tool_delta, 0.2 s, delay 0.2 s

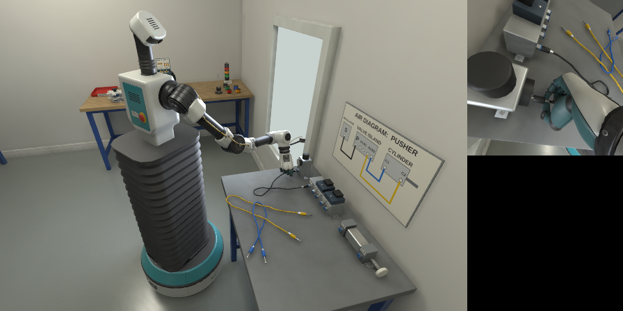R 319 868 1124, 19 95 25, -1 25 -97, 0, tips 13 37 106, 19 54 108, 7 45 63, -10 43 56, -22 42 51. Base. Camera 892, 0 55 83, 100 1 0

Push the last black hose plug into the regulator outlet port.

R517494496501501500500t506519489i504481488m500500500r500500500l501499501 B500500500
